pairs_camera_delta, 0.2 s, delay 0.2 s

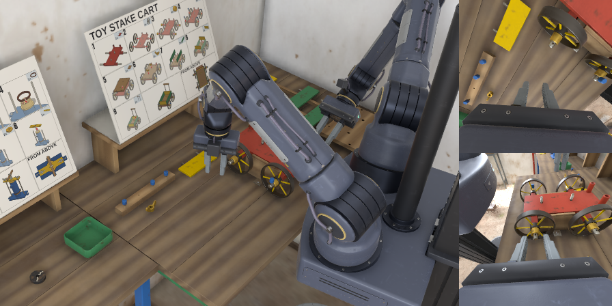R 270 -44 1783, -56 81 -18, -77 -44 46, 33. L -38 41 1617, -5 77 64, 98 16 -12, 28. Base. Camera 1967, 6 -77 -64

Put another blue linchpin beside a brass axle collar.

R: position x=+0 y=+0 z=+0 rotation rx=+0.0 ry=-0.1 rz=+0.0 | L: position x=-102 y=+5 z=+19 rotation rx=+1.1 ry=-14.8 rz=-11.8 | base forward=+0 left=+0 turn_left=+0.0
